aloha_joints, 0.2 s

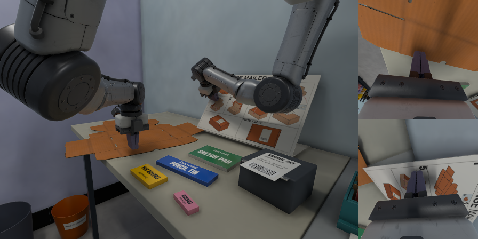R joints 5 -6 7 106 -48 -92 -16, 436 -360 161, 11 -68 -73, -6 -73 68, 0. L joints 28 17 -59 83 32 -84 45, 445 77 34, 2 -1 -100, -11 -99 1, 0. Torso joints 498. Base. Camera -85 368 260, 70 -67 -23, -69 -72 1
[0.485, 0.295, -1.025, 1.445, 0.553, -1.466, 0.785, 0.00, 0.083, -0.104, 0.119, 1.843, -0.835, -1.612, -0.273, 0.00, 0.498, 0.000, 0.000, 0.000]

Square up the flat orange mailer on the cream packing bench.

[0.529, 0.157, -1.056, 1.325, 0.495, -1.453, 0.820, 0.05, 0.075, -0.099, 0.127, 1.838, -0.820, -1.597, -0.269, 0.05, 0.498, 0.000, 0.000, 0.000]
